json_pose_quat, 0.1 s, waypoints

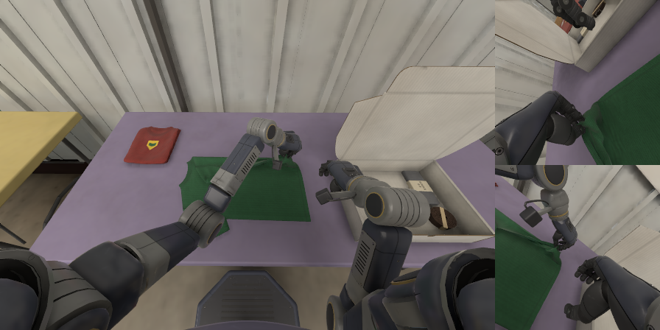R 393 -239 147, 21 0 -98, 98 -1 21, 55, tips 15 12 124, 21 82 125, 4 82 125, -12 82 122, -27 84 109. L 575 -157 77, 34 0 -94, -17 98 -6, 0, tips 15 -38 125, 21 -53 126, 5 -48 126, -13 -47 122, -28 -49 110. Base. Camera 108 -1 611, 61 0 -79, 0 -100 0
{"right": {"position": [0.393, -0.239, 0.147], "rotation": [0.076, 0.706, 0.700, 0.074], "gripper": 0.055, "thumb": [0.015, 0.012, 0.124], "index": [0.021, 0.082, 0.125], "middle": [0.004, 0.082, 0.125], "ring": [-0.012, 0.082, 0.122], "little": [-0.027, 0.084, 0.109]}, "left": {"position": [0.575, -0.157, 0.077], "rotation": [0.173, -0.089, 0.981, -0.016], "gripper": 0.000, "thumb": [0.015, -0.038, 0.125], "index": [0.021, -0.053, 0.126], "middle": [0.005, -0.048, 0.126], "ring": [-0.013, -0.047, 0.122], "little": [-0.028, -0.049, 0.110]}, "base": [0.000, 0.000, 0.000]}

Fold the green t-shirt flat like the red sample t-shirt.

{"right": {"position": [0.393, -0.239, 0.146], "rotation": [0.079, 0.706, 0.700, 0.076], "gripper": 0.056, "ring": [-0.013, 0.082, 0.121]}, "left": {"position": [0.566, -0.159, 0.074], "rotation": [0.202, -0.071, 0.977, -0.017], "thumb": [0.021, -0.080, 0.100], "index": [0.019, -0.028, 0.113], "middle": [0.005, -0.035, 0.118], "little": [-0.028, -0.050, 0.110]}, "base": [0.000, 0.001, 0.000]}
